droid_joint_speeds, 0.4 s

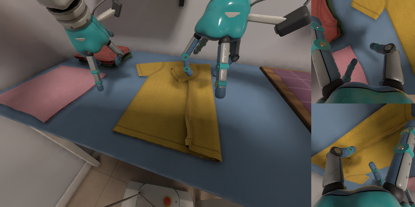R joints 68 29 -60 104 73 -100 -13, 404 -68 902, 1 1 -100, -10 100 1, 48, tips 0 -31 123, 96 0 109, 0 30 123, -97 0 108. L joints 87 58 -99 127 -129 70 14, 445 206 888, 47 5 -88, 9 -100 0, 46, tips 0 30 123, 96 0 109, 0 -30 123, -92 0 113. Torso joints 436. Base. Head 9 46. Camera 157 12 1029, 69 10 -72, 15 -99 0

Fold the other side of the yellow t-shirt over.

[0.15, -0.11, -0.17, -0.03, 0.07, 0.11, 0.30, 0.62, 0.000, 0.000, 0.000, 0.000, 0.000, 0.000, 0.000, 0.000, 0.000, 0.000, 0.000, 0.000, 0.00, -0.04, 0.00, -0.14, 0.03, -0.11, -0.15, 0.63, 0.000, 0.000, 0.000, 0.000, 0.000, 0.000, 0.000, 0.000, 0.000, -0.005, 0.000, -0.005, 0.000, -0.002, 0.000, 0.003, 0.00, 0.00]
